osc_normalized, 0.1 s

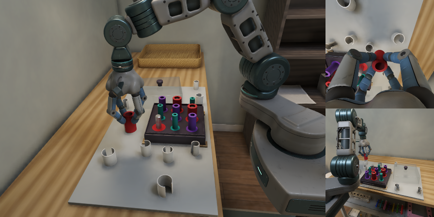R 563 -24 173, 1 0 -100, 78 -62 1, 32, tips 0 -25 157, 25 0 157, 0 26 157, -26 0 157. Base. Camera 370 536 552, 12 -84 -52, -99 -12 -4

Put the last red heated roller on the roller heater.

[-0.082, -0.126, 0.034, 0.000, 0.000, 0.000, 0.79, 0.000, 0.000, 0.000, 0.000, 0.000, 0.000, 0.000, 0.000, 0.000, 0.000, 0.000, 0.000, 0.000, 0.000, 0.000]
